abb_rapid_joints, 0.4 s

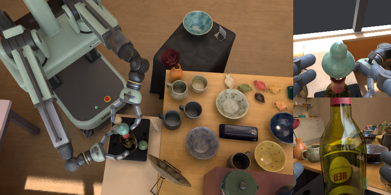R joints 16 67 181 90 -91 -23, 644 -88 748, 26 97 0, 97 -26 0, 104, tips 0 -62 146, 12 59 147, -12 59 147. L joints -3 99 69 52 -68 26, 638 -36 942, 43 -75 -50, -87 -50 0, 72, tips 0 46 145, 12 -43 146, -12 -43 146. Torso joints 477. Camera 980 -137 1988, -32 22 -92, 64 77 -4
T_ROB_R: MoveAbsJ [16.1,66.7,181.2,89.5,-91.0,-23.3], vmax, fine, tool0;
T_ROB_R: g_MoveTo 103.8;
T_ROB_R: Set_thumb [0.0,-61.9,145.8];
T_ROB_R: Set_index [11.5,59.0,146.8];
T_ROB_R: Set_middle [-11.5,59.0,146.8];
T_ROB_L: MoveAbsJ [-2.7,99.3,68.9,51.8,-67.6,25.9], vmax, fine, tool0;
T_ROB_L: g_MoveTo 71.8;
T_ROB_L: Set_thumb [0.0,45.8,145.5];
T_ROB_L: Set_index [11.5,-43.1,146.3];
T_ROB_L: Set_middle [-11.5,-43.1,146.3];
Set_torso [476.8];

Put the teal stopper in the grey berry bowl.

T_ROB_R: MoveAbsJ [12.7,66.7,182.1,91.0,-87.8,-23.5], vmax, fine, tool0;
T_ROB_R: g_MoveTo 92.3;
T_ROB_R: Set_thumb [0.0,-56.8,145.9];
T_ROB_R: Set_index [11.5,51.4,146.7];
T_ROB_R: Set_middle [-11.5,51.4,146.7];
T_ROB_L: MoveAbsJ [-4.7,97.5,80.4,51.6,-65.0,25.9], vmax, fine, tool0;
T_ROB_L: g_MoveTo 59.2;
T_ROB_L: Set_thumb [0.0,39.4,145.4];
T_ROB_L: Set_index [11.5,-35.4,146.4];
T_ROB_L: Set_middle [-11.5,-35.4,146.4];
